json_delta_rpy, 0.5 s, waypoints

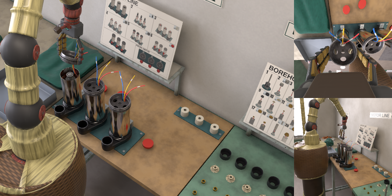R 469 240 323, -18 0 -98, 0 -100 0, 96. Base. Camera -481 -851 1594, 56 39 -73, 60 -80 4

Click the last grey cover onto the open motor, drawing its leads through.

{"arm": {"position": {"x": -16.8, "y": -0.6, "z": -35.5}, "rotation": {"roll": 0.1, "pitch": -18.2, "yaw": -0.1}, "grip": 0.64}}
